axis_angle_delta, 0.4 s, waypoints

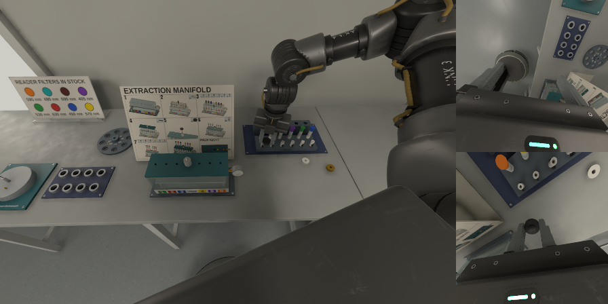R 472 -318 138, 1 0 -100, -63 -78 -1, 28. L 420 419 381, -1 0 -100, 92 -39 0, 110. Base. Head -21 52. Camera 120 -27 622, 57 -22 -79, -36 -93 0

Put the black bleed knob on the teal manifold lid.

right position: -10.4 0.0 0.9; rotation: 0.00 0.00 1.00 26.2; gripper: 0.0
left position: 0.0 0.0 0.0
base: 0.0 0.0 0.0
head: 0.1 0.0
